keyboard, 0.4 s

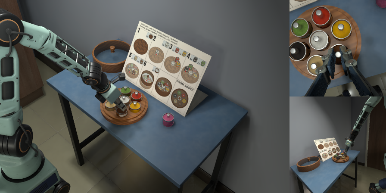R -104 971 917, 31 91 29, 68 0 -73, 13. Base. Camera 1053, 0 71 71, 100 0 0

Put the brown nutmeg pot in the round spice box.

> d1 f1 z21
